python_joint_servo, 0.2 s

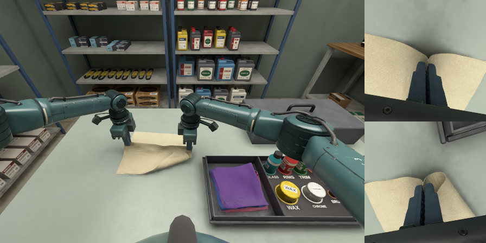R joints 75 9 -88 62 77 -82 -33, 542 -28 55, 1 1 -100, -100 6 -1, 3. L joints 85 32 -106 67 93 -72 -58, 566 231 54, 0 2 -100, 100 -6 0, 2. Torso joints 429. Base. Head 0 40. Camera 114 0 547, 77 0 -64, 0 -100 0
right.servo_j([1.313, 0.158, -1.540, 1.086, 1.347, -1.432, -0.573])
right.gripper.move(0.003)
left.servo_j([1.490, 0.556, -1.851, 1.174, 1.618, -1.254, -1.011])
left.gripper.move(0.002)
torso.move(0.429)
base.move(0.000, 0.000, 0.000)
head.move(0.000, 0.697)

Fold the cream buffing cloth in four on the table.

right.servo_j([1.367, 0.177, -1.547, 1.145, 1.390, -1.465, -0.511])
left.servo_j([1.536, 0.581, -1.834, 1.217, 1.628, -1.302, -1.034])
left.gripper.move(0.003)
head.move(0.000, 0.698)
